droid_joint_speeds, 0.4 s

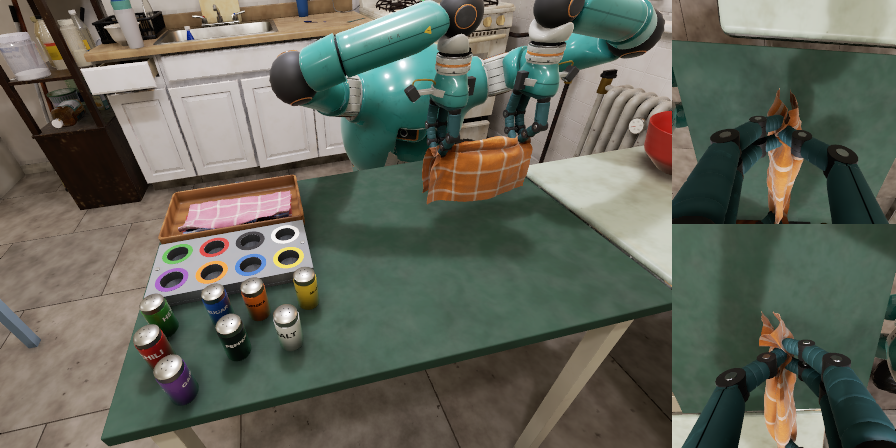R joints 146 63 -70 103 117 -105 -103, 467 -104 157, 0 -1 -100, -100 0 0, 0, tips 0 -5 146, 12 5 147, -12 5 148. L joints 148 58 -73 99 -64 103 78, 475 69 156, 1 0 -100, 100 0 1, 0, tips 0 3 141, 12 -7 145, -12 -7 145. Torso joints 221. Base. Camera 1061 -429 480, -78 13 -61, 21 98 -6

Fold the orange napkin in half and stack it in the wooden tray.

[0.03, 0.36, 0.11, 0.49, 0.23, 0.01, 0.19, 1.00, 0.000, 0.000, 0.000, 0.000, 0.000, 0.000, 0.000, 0.000, 0.000, 0.13, -0.14, 0.04, 0.26, 0.17, -0.12, 0.44, 1.00, 0.000, 0.000, 0.000, 0.000, 0.003, -0.002, 0.000, 0.000, 0.000, 0.000, 0.000, 0.000, 0.000]
